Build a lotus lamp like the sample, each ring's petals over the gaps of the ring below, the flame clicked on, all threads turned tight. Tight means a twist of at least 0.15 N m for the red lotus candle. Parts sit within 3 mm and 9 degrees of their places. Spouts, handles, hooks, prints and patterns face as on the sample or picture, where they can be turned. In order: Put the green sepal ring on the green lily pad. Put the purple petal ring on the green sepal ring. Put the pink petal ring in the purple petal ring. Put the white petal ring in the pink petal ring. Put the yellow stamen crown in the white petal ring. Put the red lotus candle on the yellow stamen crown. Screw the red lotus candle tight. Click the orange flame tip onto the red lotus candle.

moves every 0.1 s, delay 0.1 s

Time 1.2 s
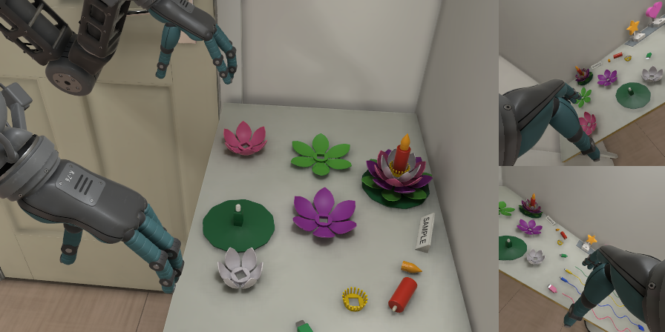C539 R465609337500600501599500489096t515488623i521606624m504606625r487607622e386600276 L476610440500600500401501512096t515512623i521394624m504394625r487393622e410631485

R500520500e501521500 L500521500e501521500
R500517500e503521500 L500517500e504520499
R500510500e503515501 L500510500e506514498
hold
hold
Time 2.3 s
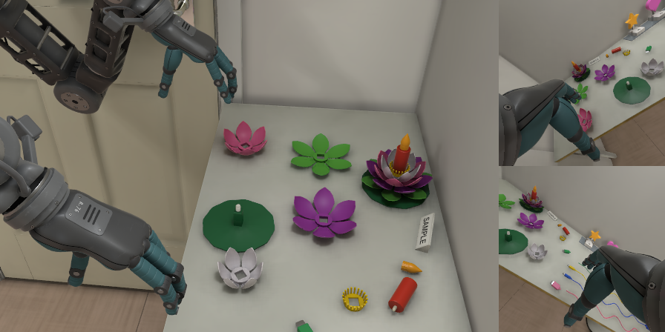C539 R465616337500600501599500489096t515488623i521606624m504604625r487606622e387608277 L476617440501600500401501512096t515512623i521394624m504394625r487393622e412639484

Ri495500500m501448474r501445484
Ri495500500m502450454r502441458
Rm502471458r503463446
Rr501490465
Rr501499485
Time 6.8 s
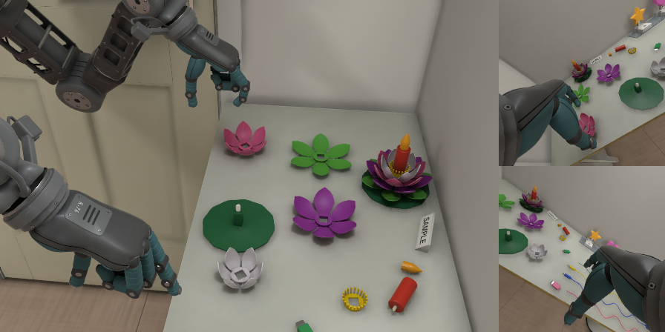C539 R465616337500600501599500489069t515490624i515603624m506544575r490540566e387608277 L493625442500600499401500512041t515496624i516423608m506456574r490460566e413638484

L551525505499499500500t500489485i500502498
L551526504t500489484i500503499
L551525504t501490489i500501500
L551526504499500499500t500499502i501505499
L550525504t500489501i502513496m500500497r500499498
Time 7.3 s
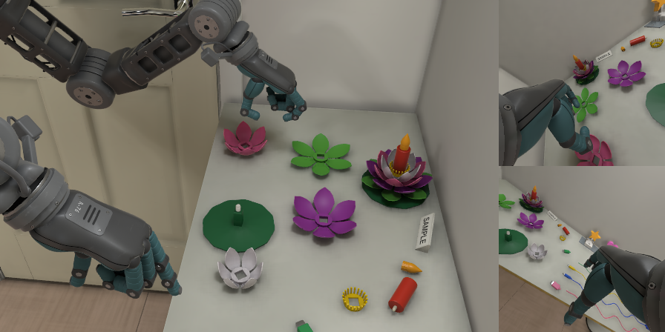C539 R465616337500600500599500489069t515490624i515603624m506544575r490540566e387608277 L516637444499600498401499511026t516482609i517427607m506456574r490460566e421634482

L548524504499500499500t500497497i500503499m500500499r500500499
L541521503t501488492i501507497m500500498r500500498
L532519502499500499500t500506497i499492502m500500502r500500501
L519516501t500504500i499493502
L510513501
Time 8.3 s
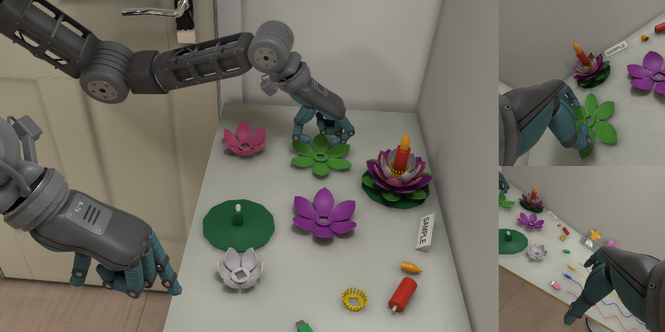C539 R465616337500600501599500489069t515490624i515603624m506544575r490540566e387608277 L535650445500600497401500511023t516479606i517427607m506456574r490459566e429628478

L500501500
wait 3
L500505499
L501511499
L501516498
L500516499
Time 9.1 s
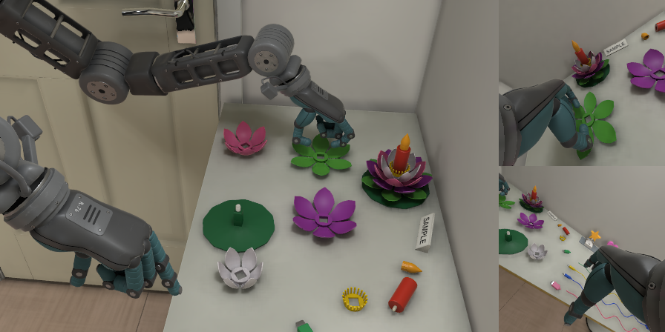C539 R465616337500600501599500489069t515490624i515603624m506544575r490540566e387608277 L535654445500600497401500511023t516479606i517427607m506456574r490459566e428629477

L500513499
L500510500
hold
hold
Lt501495500i501505500
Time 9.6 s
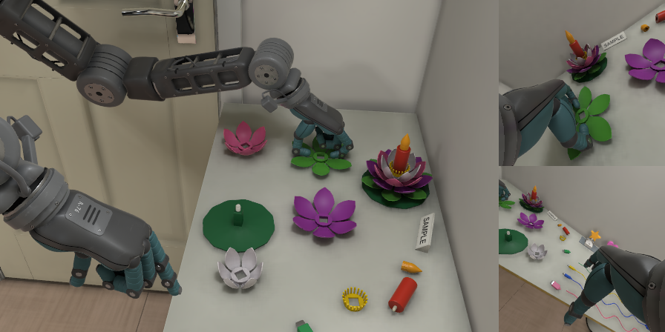C539 R465616337500600501599500489069t515490624i515603624m506544575r490540566e387608277 L536658445500600497401500511023t516479606i517427607m506456574r490459566e427630477

hold
hold
Lt500498500i500504500
Li500504500
Lt500498500i500504500
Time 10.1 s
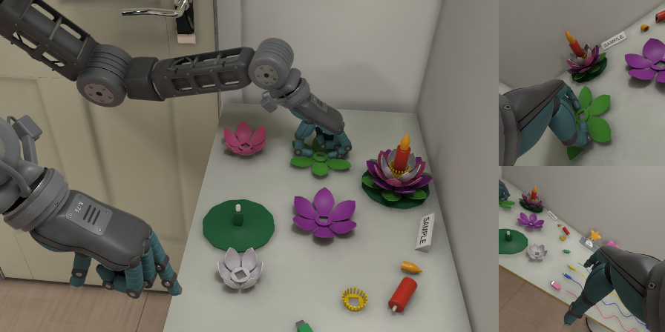C539 R465616337500600501599500489069t515490624i515603624m506544575r490540566e387608277 L535658445500600497401500511015t517474606i518433607m506456574r490459566e427630477

Lt500501500i500501500
Lt500498499i500502499m500500498r500500499
Li500503499m500500497r500500497
Lt501496499i501504499m500500497
Lt500496499m500500497r500500497
Li501505499m500500497r500500497
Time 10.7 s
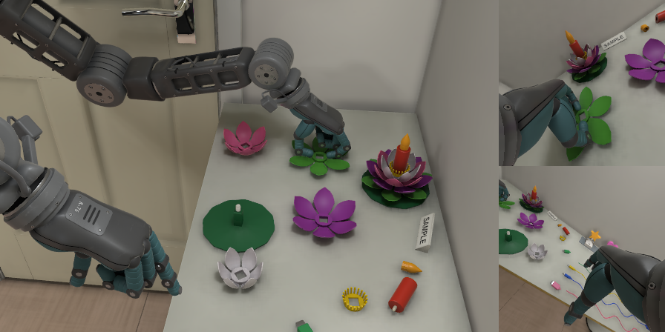C539 R465616337500600501599500489069t515490624i515603624m506544575r490540566e387608277 L536658445500600497401500511014t517474607i518434608m506456570r490459562e427630477

Lm500500497
Lm500500497r500499497
L500497500
L500491500m500500497r500499497
L498481497
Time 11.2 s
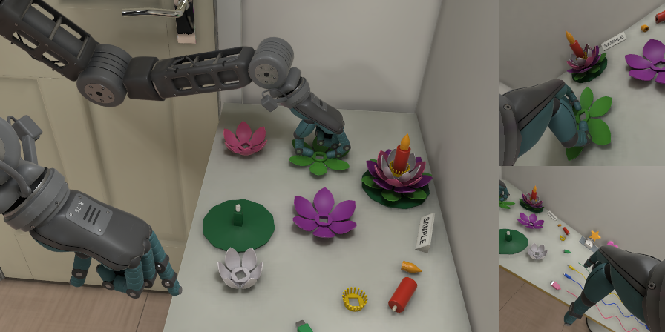C539 R465616337500600501599500489069t515490624i515603624m506544575r490540566e387608277 L535657445500600497401500511014t517474607i518434608m506456566r490458558e427630477

L494473492
L485472482m500499498r500499499
L474479470
L466487461500501500500e491508501
L461492457e490508501
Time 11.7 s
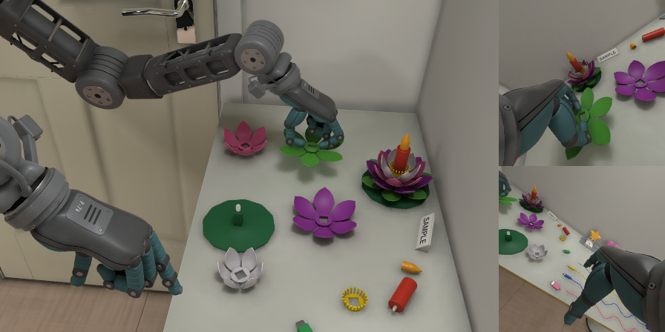C539 R465616337500600501599500489069t515490624i515603624m506544575r490540566e387608277 L526646434500600496401501512014t517474607i518434608m506455563r490457557e426631476

L461493457e492506502
L461493455500501501500e494505498
L461494455e496504495
L461493455e500501496
L463494459500501500500e501500494
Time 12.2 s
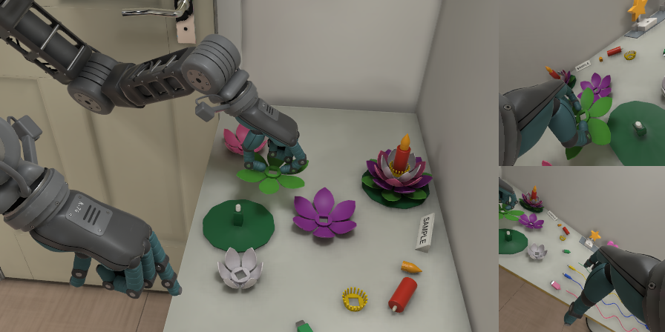C539 R465616337500600501599500489069t515490624i515603624m506544575r490540566e387608277 L506642412500600497401500513014t517474607i518434608m506455563r490457557e423634475

L469495465e504497497
L476498473e504497498
L484502482e503498499
L491505490499501501500
L496505496
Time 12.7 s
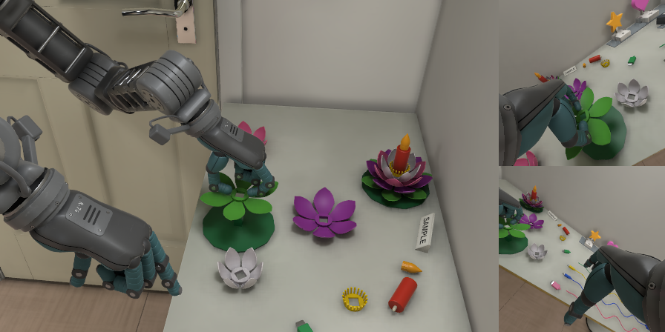C539 R465616337500600501599500489069t515490624i515603624m506544575r490540566e387608277 L495642400500600497401501514014t517474607i518434608m506455563r490457556e424633474

L499505499
L501504500
hold
L500501500
hold
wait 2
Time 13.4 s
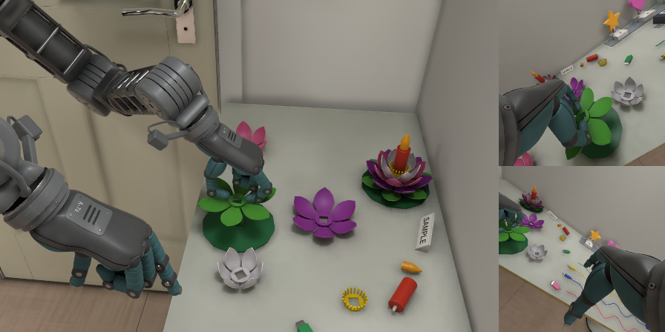C539 R465616337500600501599500489069t515490624i515603624m506544575r490540566e387608277 L495644399500600496401500514014t517474607i518434608m506455563r490457556e423634474

L500502500499498498500
L500505500498497497500
L500509500498498497500
L500511500
L500513500
L500514500
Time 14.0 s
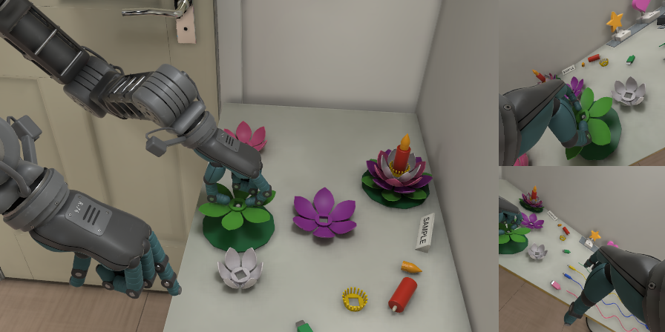C539 R465616337500600501599500489069t515490624i515603624m506544575r490540566e387608277 L495647399503600494401504512014t517474607i518434608m506455563r490457556e420636475

L500516500
L500517501t500497498i500504498
L500514501t500499499i500501499
L500510501t500501500i500499500
Lt499504500i500497500
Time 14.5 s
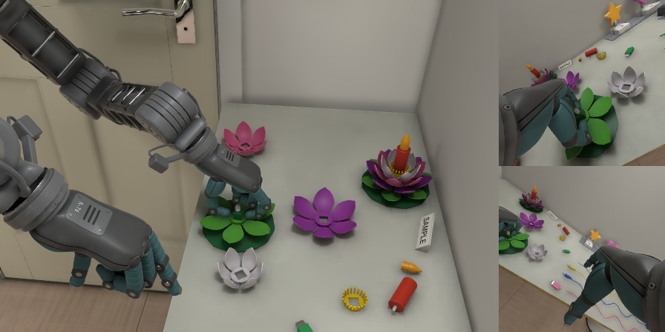C539 R465616337500600501599500489069t515490624i515603624m506544575r490540566e387608277 L495655399503600494401504512014t517473607i517434608m506455563r490457557e418637476

L500501500t499506501i499495500
L500497500t499506500i499492500m500501505r500502504
L500496500m500500506r500501505
Lm500500506r500501505
Li500499499m500500506r500501505
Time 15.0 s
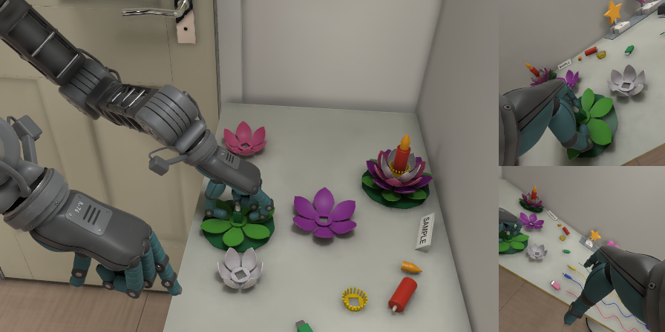C539 R465616337500600501599500489069t515490624i515603624m506544575r490540566e387608277 L495655399503600494401504512025t516481607i516425608m506456569r490459561e418637476

Lm500501505r500501504
Lr500501503
hold
L500496500
L500491499
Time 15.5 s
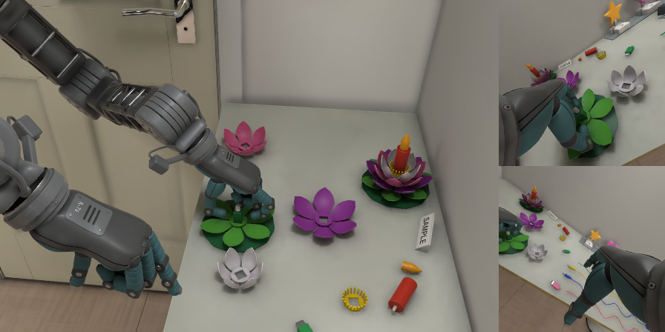C539 R465616337500600501599500489069t515490624i515603624m506544575r490540566e387608277 L495654399503600494401504512025t516481607i516425607m506457574r490460565e418637476

R503501503 L500483499
R508503507 L501478500
R517506516 L502474501
R528510526 L504471502
R536513535 L511467506
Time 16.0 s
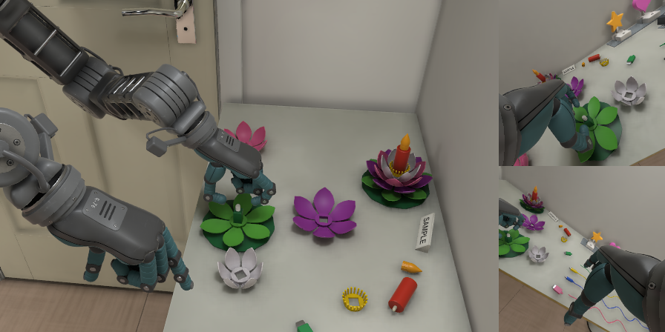C539 R473619345500600501599501489069t515490624i515603624m506544575r490540566e394611282 L496642400503600494401504512025t516481607i516425607m506457574r490460566e422635474

R541514539 L522463512500499501500
R542515540 L531461517
R543515540 L536461520500500501500
R542516540 L537461520e527472501
R542516540 L537461521500500501500
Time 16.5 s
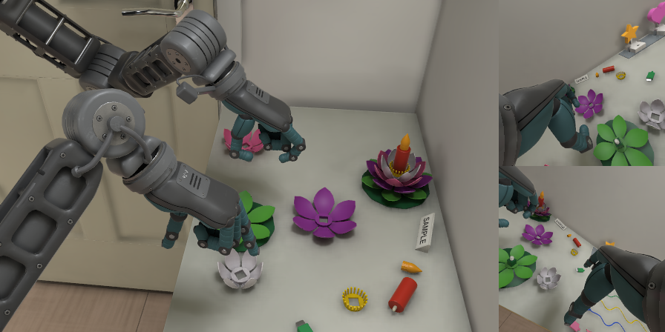C539 R491626363499600500599501489069t515490624i515603624m506544575r490540566e413615302 L510624407502600494401502512025t516481607i516425607m506457574r490460566e434624472

R542516540 L537461521
R543515540 L536462520500500501500
R543515540 L535462519
R543515540501501499500 L533464518e522462506
R542516540 L529469516500500500500e519464508
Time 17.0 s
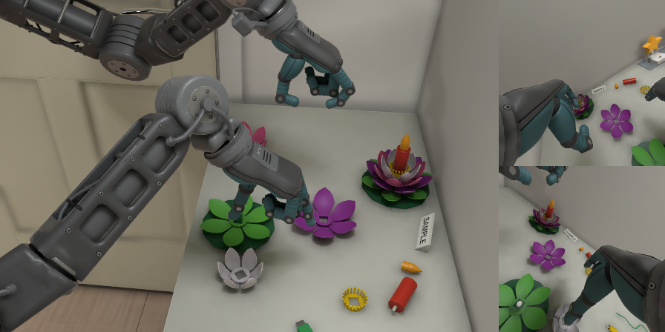C539 R515635385499600500599501489069t515490624i515603624m506544575r490540566e426612324 L529604418500600495401501512025t516481607i516425607m506457574r490460566e445608472

R542516540 L523476514
R539516537e518479547 L516484509
R533514531500500500500e516473541 L510489505500500500500
R525513523e512473529 L506494503
R516512514e508480518
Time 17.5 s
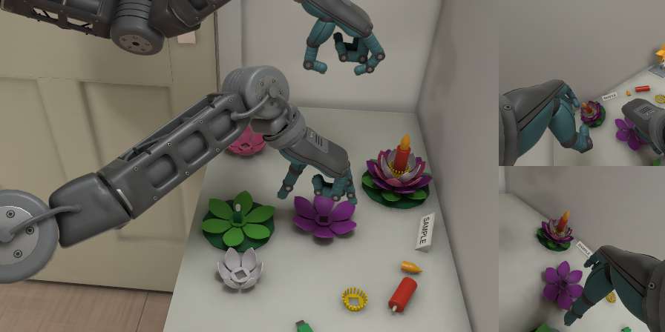C539 R531642401499600499599501489069t515490624i515603624m506544575r490540566e435601345 L536597422500600495401500511025t516481607i516425607m506457574r490460566e450598473

R509511506e503489507
R503509502e502495501 L499500499
R501506500e502497498
R500504500e501497497 L500499500
Re501497498
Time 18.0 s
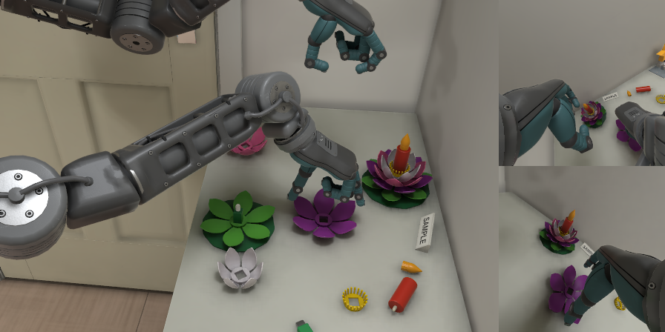C539 R532645402500600500599500488069t515490624i515603624m506544575r490540566e436597347 L536597422500600495401500511025t516481607i516425607m506457574r490460566e450598473

R500501500
hold
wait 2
R499507500e500499498
R499514499e501498497
R499519499e501498498
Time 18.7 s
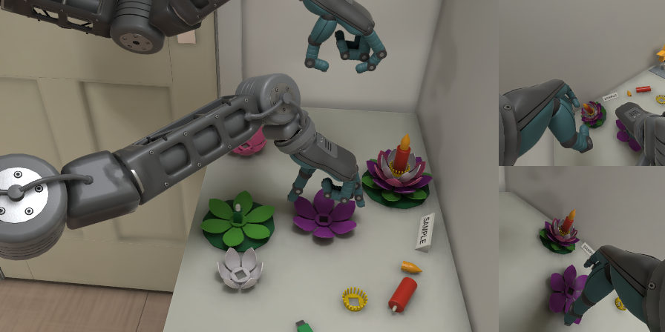C539 R532647402499600500599501488069t515490624i515603624m506544575r490540566e437596346 L536597422500600495401500511025t516481607i516425607m506457574r490460566e450598473

R500519499500501500500e500498500
R500516500e500498501
R500511500t500507501i500495501e500498501
R500506500t500513501i500488501e500498500
R500503500t500510501i500491501e500497499
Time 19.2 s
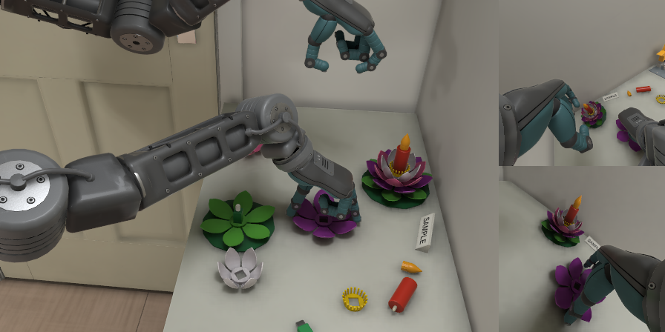C539 R532655402500600500599500488059t515496625i515597626m506544575r490540566e437595347 L535597422500600495401500511025t516481607i516425607m506457574r490460566e450598473

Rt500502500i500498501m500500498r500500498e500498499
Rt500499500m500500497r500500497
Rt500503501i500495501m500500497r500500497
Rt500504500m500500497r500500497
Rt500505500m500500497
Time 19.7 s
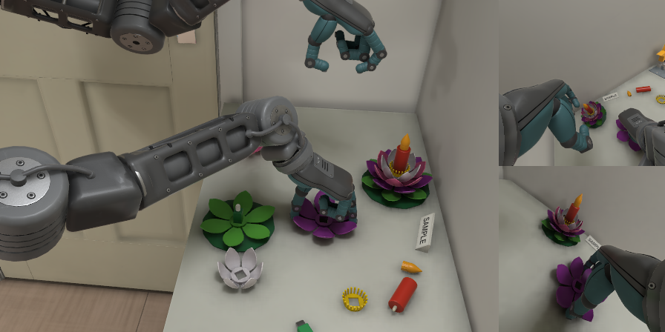C539 R532655402500600500599500488058t515497625i515595626m506544571r490540563e437595347 L536597422500600495401500511025t516481607i516425607m506457574r490460566e450598473

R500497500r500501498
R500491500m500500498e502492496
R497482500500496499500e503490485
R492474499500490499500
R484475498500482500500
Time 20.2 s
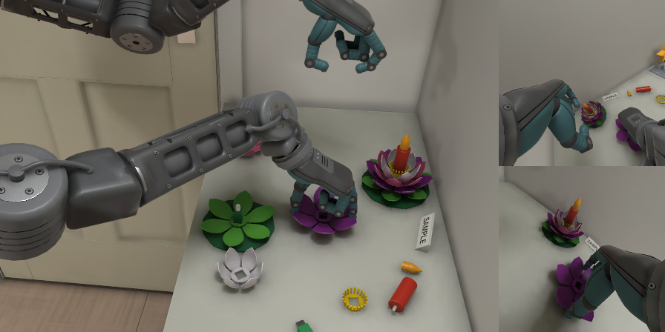C539 R531650402501600500600499491054t515500625i515593626m506544568r490541561e438592341 L536597422500600495401500511025t516481607i516425607m506457574r490460566e450598473

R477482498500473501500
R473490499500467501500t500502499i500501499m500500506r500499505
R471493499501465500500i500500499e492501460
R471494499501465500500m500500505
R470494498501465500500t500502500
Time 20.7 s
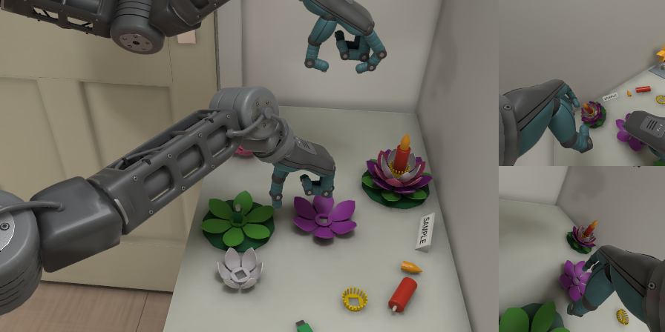C539 R518643401501600500589499545050t515503624i515592626m506544574r490540566e435592322 L535597422500600495401500511025t516481607i516425607m506457574r490460566e450598473

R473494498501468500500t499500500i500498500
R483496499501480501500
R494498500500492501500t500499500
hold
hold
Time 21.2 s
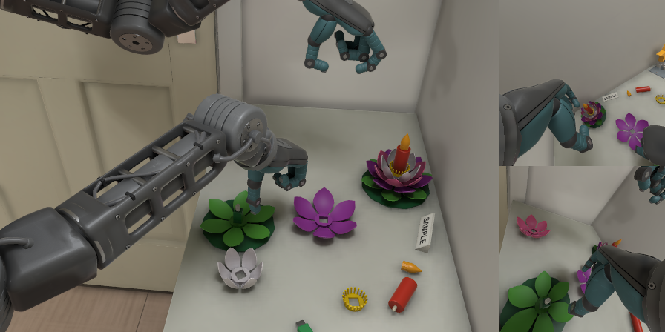C539 R510641401500600501572499569049t515503624i515590626m506544574r490540566e433593315 L535597422500600495401500511025t516481607i516425607m506457574r490460566e450598473

L500500500
R501500500500502500500t500489500i500511499
R505500501500505500500t500487500i500513499 L500500500
R510500501500511500500
R517500501500520500500
